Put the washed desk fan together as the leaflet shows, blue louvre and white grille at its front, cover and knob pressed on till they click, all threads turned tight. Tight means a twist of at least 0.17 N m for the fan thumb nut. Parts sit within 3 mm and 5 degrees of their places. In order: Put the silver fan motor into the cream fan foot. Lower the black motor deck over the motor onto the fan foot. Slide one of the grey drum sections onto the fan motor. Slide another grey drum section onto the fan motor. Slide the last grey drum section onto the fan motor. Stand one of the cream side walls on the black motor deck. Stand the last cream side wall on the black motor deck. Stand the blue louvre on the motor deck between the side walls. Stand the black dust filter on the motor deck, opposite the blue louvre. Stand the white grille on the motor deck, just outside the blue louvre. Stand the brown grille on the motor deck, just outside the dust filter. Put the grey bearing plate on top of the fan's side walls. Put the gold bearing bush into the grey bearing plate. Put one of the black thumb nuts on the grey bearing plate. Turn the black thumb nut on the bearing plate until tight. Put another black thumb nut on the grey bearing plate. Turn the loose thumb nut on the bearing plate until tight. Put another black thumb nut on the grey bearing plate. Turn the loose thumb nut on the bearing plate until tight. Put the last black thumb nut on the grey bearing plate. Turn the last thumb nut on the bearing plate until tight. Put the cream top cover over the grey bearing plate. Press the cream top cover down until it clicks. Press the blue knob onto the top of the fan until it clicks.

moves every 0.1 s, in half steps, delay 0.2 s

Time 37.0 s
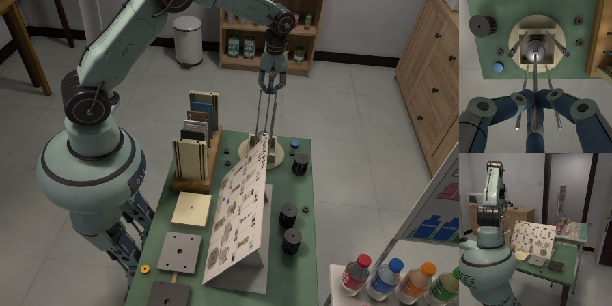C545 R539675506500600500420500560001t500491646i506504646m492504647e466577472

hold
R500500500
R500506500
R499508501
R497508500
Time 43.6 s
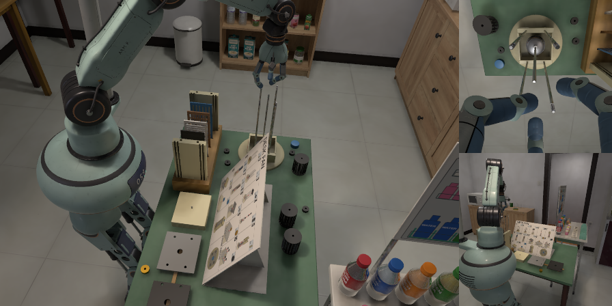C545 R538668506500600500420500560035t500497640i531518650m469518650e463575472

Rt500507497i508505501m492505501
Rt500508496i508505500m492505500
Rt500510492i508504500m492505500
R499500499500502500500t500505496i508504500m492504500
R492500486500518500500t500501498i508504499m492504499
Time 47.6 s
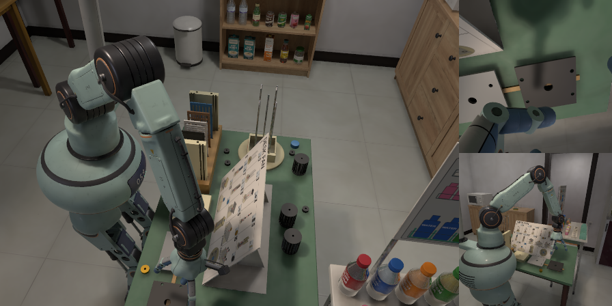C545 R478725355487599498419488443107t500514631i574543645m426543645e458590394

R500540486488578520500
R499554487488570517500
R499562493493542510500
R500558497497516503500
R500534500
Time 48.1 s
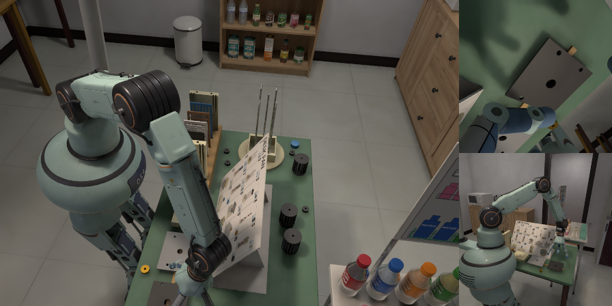C545 R477734351471596503405470505107t500514631i574543645m426543645e464603389

hold
hold
hold
R506514500500498500500t500502497
R510528499
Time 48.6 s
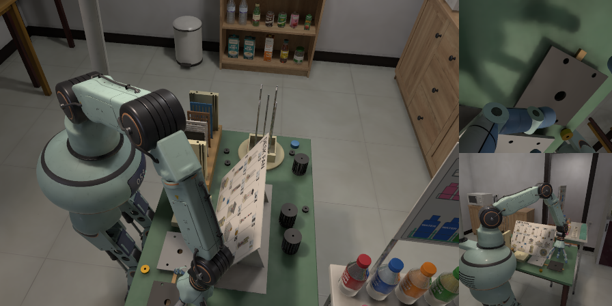C545 R477742351469595504406469512107t500514631i574543645m426543645e466610386

R507538499501498501500
R504540499
R503532500
R500520500
hold
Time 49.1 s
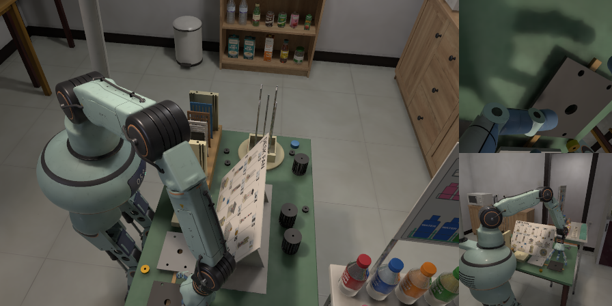C545 R478750351469595504406468510108t500516628i574543645m426543645e468617385

R500502500
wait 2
Ri496497501m505497501
Ri491495503m509495503
Ri491495503m509495503
Ri491495502m509494502
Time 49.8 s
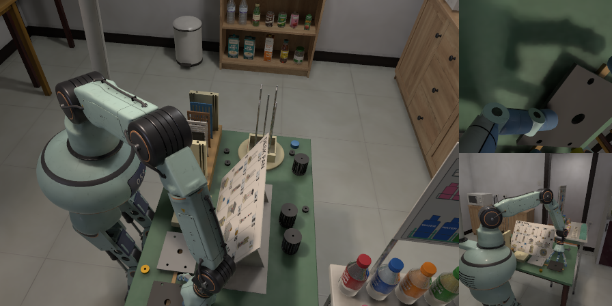C545 R478752351469595504406469510104t500516628i572541646m429541646e469619385

Ri493496501m508495501
Ri494496501m507496501
Ri492496501m509496501
Ri490496501m512496501
Rt500500497m513496501
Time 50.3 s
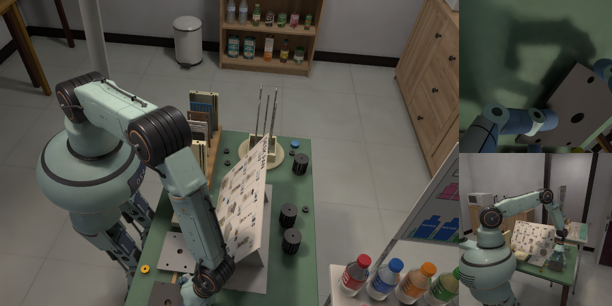C545 R478752351469595504406469510091t500516628i564536648m437535648e469619385

Ri490498501m512498501
Rt500500497
Rt500501497i489499502m510499502
hold
R500490500
R500476500
R498454504500498500500
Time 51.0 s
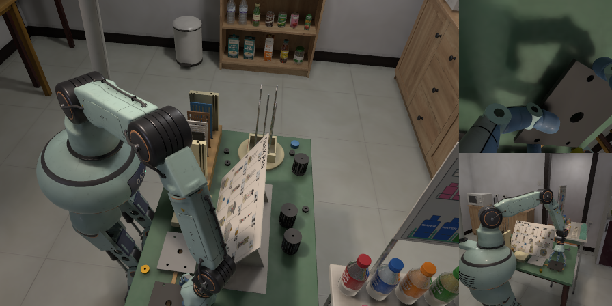C545 R478752351469595504406469510090t500517624i564534647m438533648e469619385

R500436514500494500500
R507424543500482500500
R512420574500468500500
R513422592501458501500
R513426598501456501500
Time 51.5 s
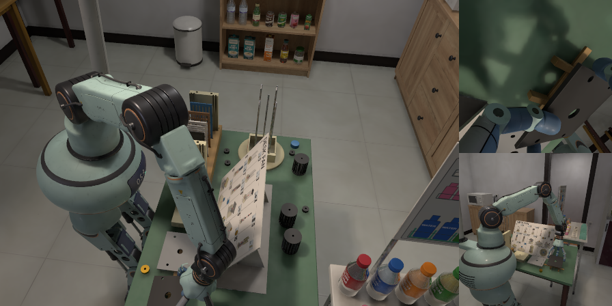C545 R479737357469595500405469501090t500517623i564534647m438533648e467600394

R517430599501452501500
R520434602501450501500
R526438605501448501500
R527440607501446501500
R528444605501442501500
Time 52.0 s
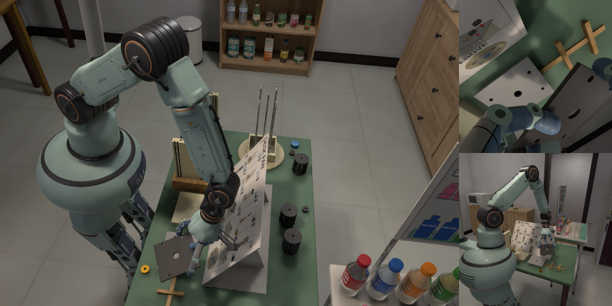C545 R484717384473595487414469459090t500517623i564534647m438533648e465579418

R528446605501442501500
R531448608501440501500
R533450607500440500500
R534450608500440500500
R534450608501438501500
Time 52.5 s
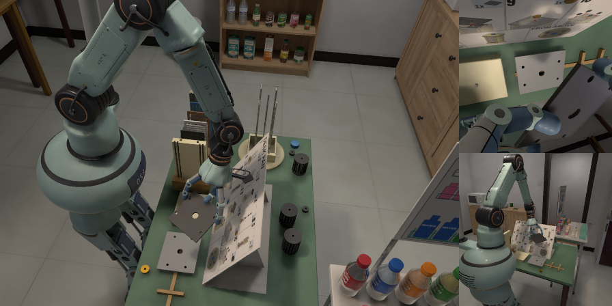C545 R491703409482595475444469423090t500517623i564534647m438533648e459569437

R531452608501436501500
R533454607501436501500
R534454608501436501500
R534454608501436501500
R534452608501434501500
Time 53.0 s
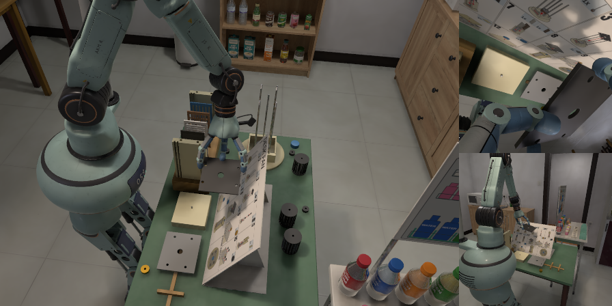C545 R500690438499595468497468405090t500517623i564534647m438533648e448561452

R535454610503432500500
R535456610503432500500
R534458608500432500500
R535458610500428500500
R535462610503428500500
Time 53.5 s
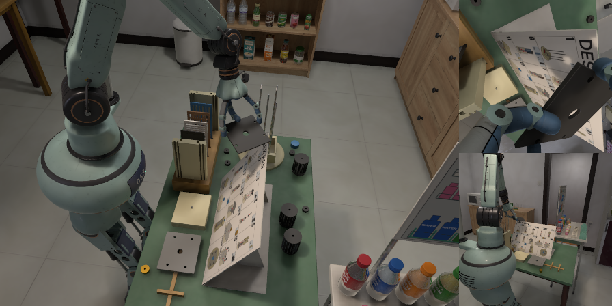C545 R510677468517595474553469421090t500517623i564534647m438533648e440558459

R537468611503430500500
R537480608501432499500
R532506591501444499500
R525528567501460499500
R515534536500478500500
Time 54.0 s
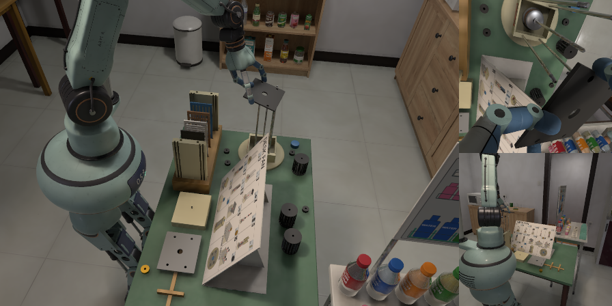C545 R520668498530595490591469471090t500517623i564534647m438533648e441559465

R505528511
R501516501
R501504499
R501500499501500499500
hold
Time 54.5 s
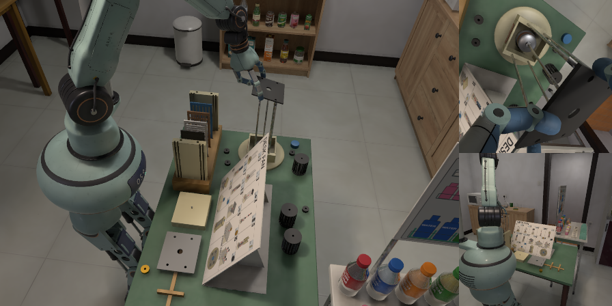C545 R523675508531595496594469489090t500517623i564534647m438533648e446563470

hold
hold
R500504500499498496500
R500508500499498493500
R500512500499498490500
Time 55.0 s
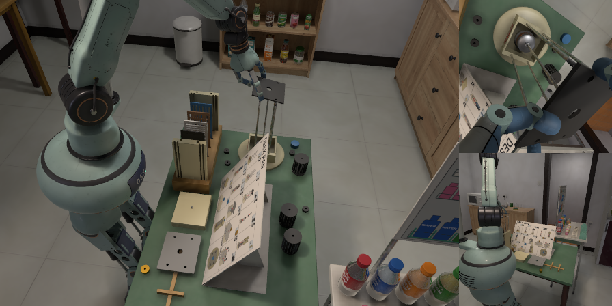C545 R523675507532595496594468489090t500517623i564534647m438533648e446563470

R501512499499498490500
R500510500499498493500
R499510499
R500508500
R500508500
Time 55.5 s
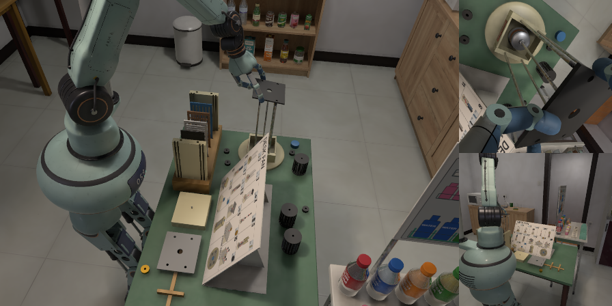C545 R524678507538592496592461492090t500517623i564534647m438533648e446563471

R500508500
R500510500
R500510500
R500510500
R500506500
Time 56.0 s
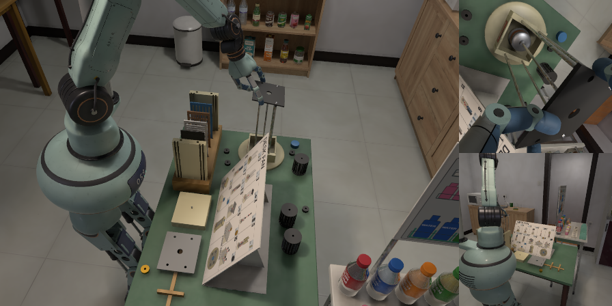C545 R524681507538592496592461492090t500517623i564534647m438533648e447564472

hold
R500500500
hold
hold
R501502499
R501504499
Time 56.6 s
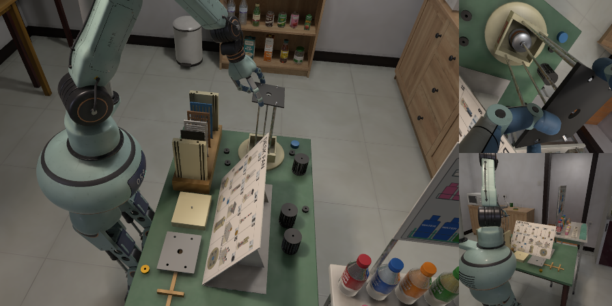C545 R524682507538592496592461492090t500517623i564534647m438533648e448564472

R501506499501498501500
R501508499
R501510499
R501510499
R501512499
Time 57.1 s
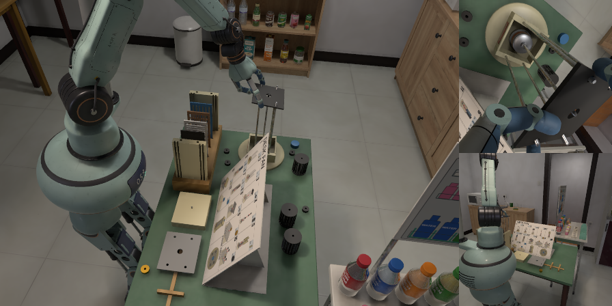C545 R524683507538592497592462492090t500517623i564534647m438532648e449565472

R500512500
R501512501
R501512501
R501510499
R501506499
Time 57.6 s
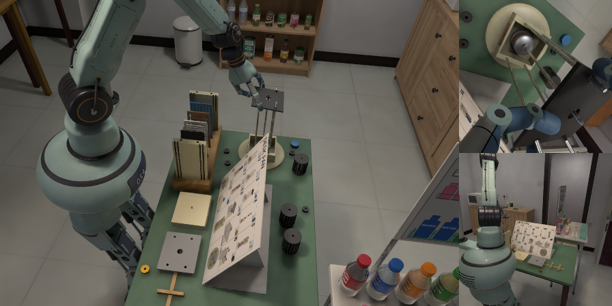C545 R524686507538593497592462492090t500517623i564534647m438532648e450566473

hold
hold
R501506501500500497500
R501514501499500496500
R503522500497500494500
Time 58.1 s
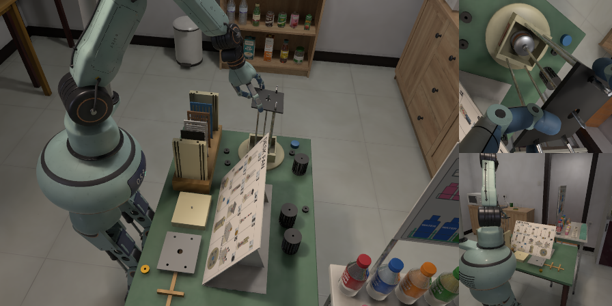C545 R524687507538592497592462492090t500517623i564534647m438532648e451567474

R504532499499500493500
R503548500499500493500
R503564500
R503576500500500497500
R503584500
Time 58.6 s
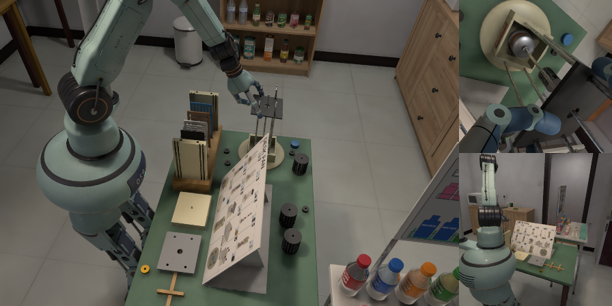C545 R524699507543590495590457493089t500517623i564533647m439531648e456572478

R501586501
R503586500
R503584500
R503584500
R503578500
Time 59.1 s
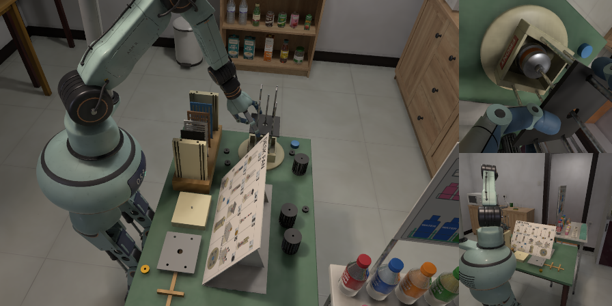C545 R524722507544590495590456492089t500517623i564533647m438531648e468587487

R501572499500500497500
R500554500502500496500
R501538501500498494500
R501526501
R501516501500500497500
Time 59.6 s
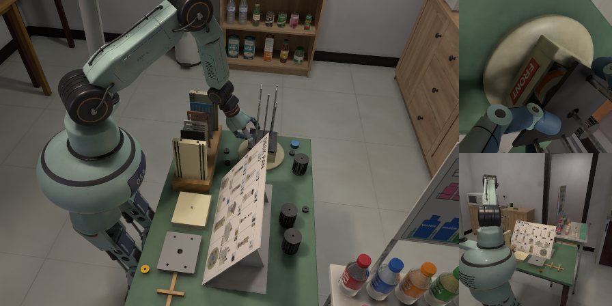C545 R524739507546589495588454493089t500517623i564533647m438531648e476600492

R501508499
hold
hold
hold
R500504500
R501508501500500497500
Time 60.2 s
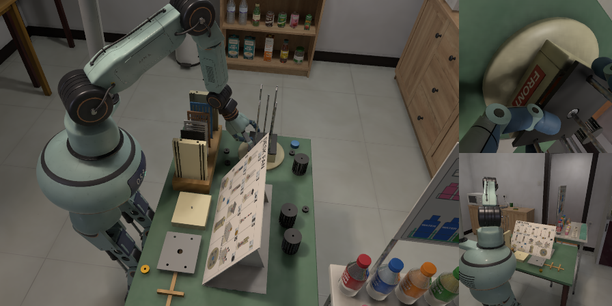C545 R524741507547588495588453493089t500517623i564533647m438531648e476603493

R503510500
R501510499
R500500500
Rt500497499
Rt500497499
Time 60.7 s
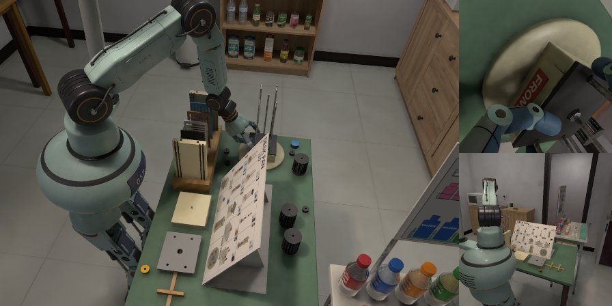C545 R524743507549587495587451493090t500518622i564533647m438532648e477604494

Rt500499498
Rt500502497
Rt500502498
Rt500502498i496500501m505501501
Ri504502501m496502501
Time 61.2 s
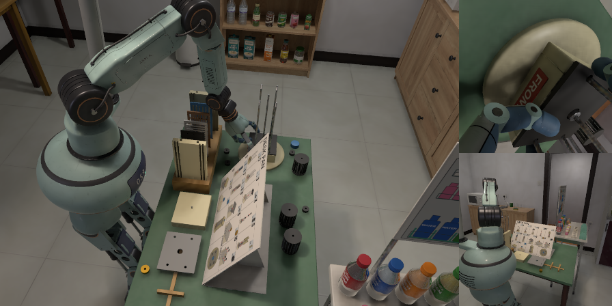C545 R524743507548587495587451492089t500516620i564533647m438532648e477604494

Rt500501500i502501501m498501501
Ri501501502m499501502
Rt500500501i505504499m495504499
Rt500500501i507507497m492507497
Rt500500502i507507497m491508496
Rt500500502m494506497
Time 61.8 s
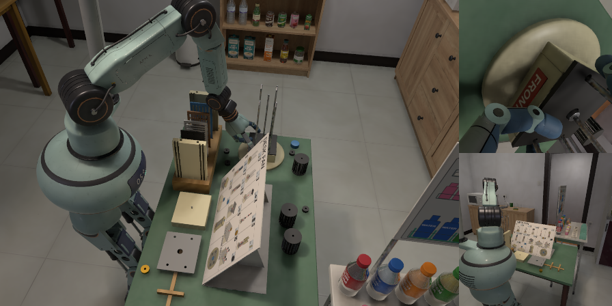C545 R524743507548587495587452493098t500518619i569536648m434535649e477604494

hold
Rt500500498m499502499
hold
Rt500500501
Rt500499505
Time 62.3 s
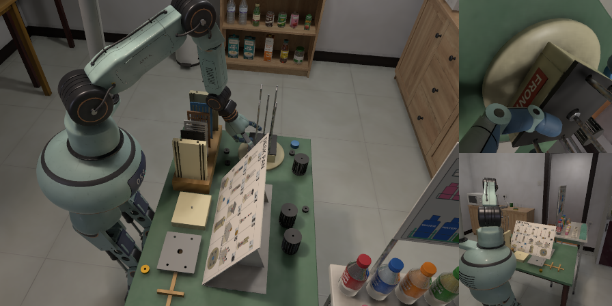C545 R524743507548587495587452493110t500518620i575542645m426542645e477604494

Rt500499506
R501494499
R501482499
R500462500
R499438501
R500416500
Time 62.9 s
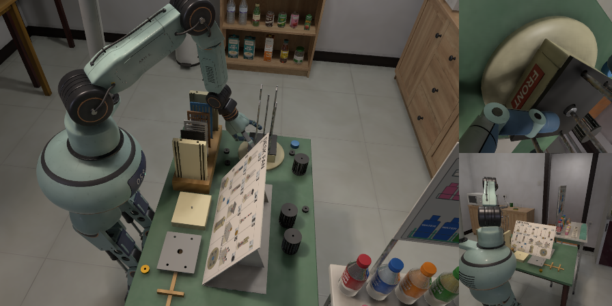C545 R524740507548588495587452493109t500517626i575542645m426543645e476602493

R499398499
R499388499
R500388500
R499388501
R500386500
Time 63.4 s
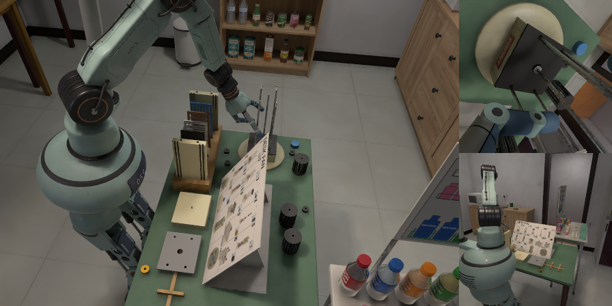C545 R524711507549587495587451493109t500517626i575542645m426543645e463579484

R499388499
R499388499
R500402500
R500426500
R501456501
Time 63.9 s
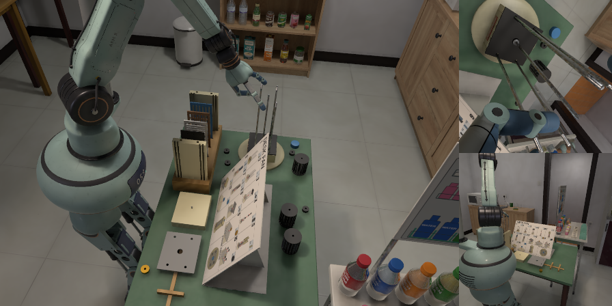C545 R524681507549587495587451493109t500517626i575542645m426543645e446564472

R500482500
hold
hold
Rt500489511i497499500m505497501
Rt500474519i493496503m511493504
Rt500480513i480489507m519489507
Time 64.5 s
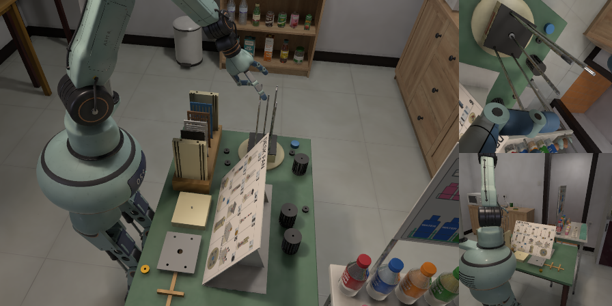C545 R524675507548587495587451493109t500517626i574542645m426543645e443562470

Rt500477511i480489506m520489505
Rt500473509i480489505m520489504
Rt500473508i480489502m520489502
Rt500472505i481489501m517490500
Rt500475502i484491500m513492499
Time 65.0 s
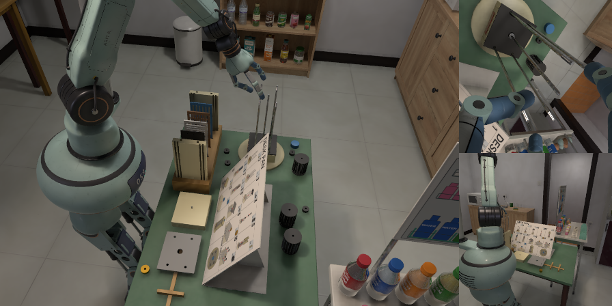C545 R524675507548587495587451493075t500479648i551530652m451529652e443562470

Rt500476499i488493498m508495498
Rt500478497i492495497m506496497
Rt500479495i494496497m506497497
Ri494496497m506497497
R503498497i494497497m504497498
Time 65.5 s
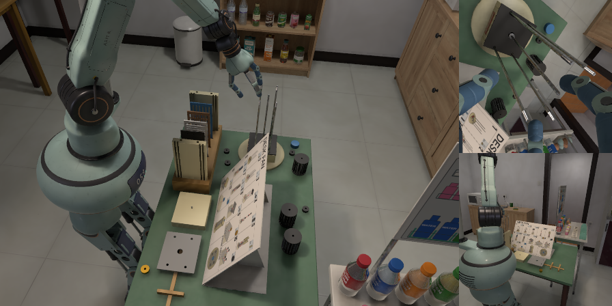C545 R524675507548587495587451493070t500442650i530517651m468518650e443562470

R512492480504500502500i495497497m503498498
R522484457507502504500t500499500
R539476427513504507500
R553474411515506510500
R569494413518506510500
